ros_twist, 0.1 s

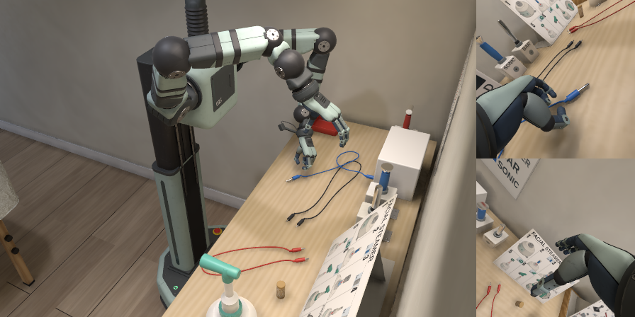R 529 -188 451, 0 0 -100, 100 0 0, 81, tips 13 -10 103, 18 89 104, 3 90 105, -11 90 102. L 352 155 35, -18 -27 -95, -83 56 0, 13, tips 14 -21 91, 14 -57 92, 5 -36 62, -8 -34 55. Base. Camera 775 -1065 1073, -39 69 -61, 88 47 -4

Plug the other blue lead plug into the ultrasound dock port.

right_twist: {linear: {x: 0.000, y: 0.000, z: 0.000}, angular: {x: 0.00, y: 0.00, z: 0.00}}
right_gripper: {position: 0.081}
right_thumb: {thumb_x: 0.000, thumb_y: 0.000, thumb_z: 0.000}
right_index: {index_x: 0.000, index_y: 0.000, index_z: 0.000}
right_middle: {middle_x: 0.000, middle_y: 0.000, middle_z: 0.000}
right_ring: {ring_x: 0.000, ring_y: 0.000, ring_z: 0.000}
left_twist: {linear: {x: 0.006, y: -0.094, z: -0.060}, angular: {x: 0.00, y: 0.00, z: 0.00}}
left_gripper: {position: 0.013}
left_thumb: {thumb_x: 0.000, thumb_y: 0.000, thumb_z: 0.000}
left_index: {index_x: 0.000, index_y: 0.000, index_z: 0.000}
left_middle: {middle_x: 0.000, middle_y: 0.000, middle_z: 0.000}
left_ring: {ring_x: 0.000, ring_y: 0.000, ring_z: 0.000}
cmd_vel: {linear: {x: 0.000, y: 0.000}, angular: {z: 0.00}}
